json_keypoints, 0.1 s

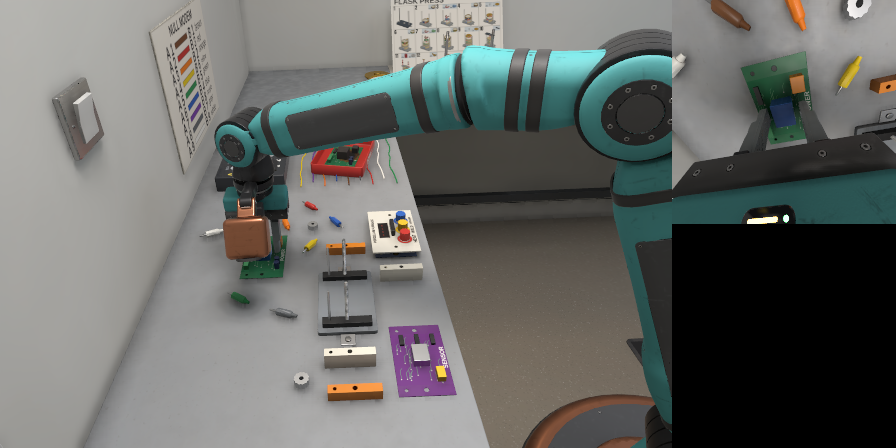R 832 -61 829, 0 0 -100, -93 -37 0, 41. Base. Camera 422 576 1372, 31 -77 -56, -94 -35 -4
{"arm": {"points": [831.3, -60.3, 949.3, 860.0, -49.2, 829.4, 803.2, -72.0, 829.3]}, "base": [0.0, 0.0, 0.000]}

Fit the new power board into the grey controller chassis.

{"arm": {"points": [831.5, -60.3, 949.2, 850.4, -53.1, 829.2, 813.1, -68.1, 829.2]}, "base": [-0.1, -0.1, 0.000]}
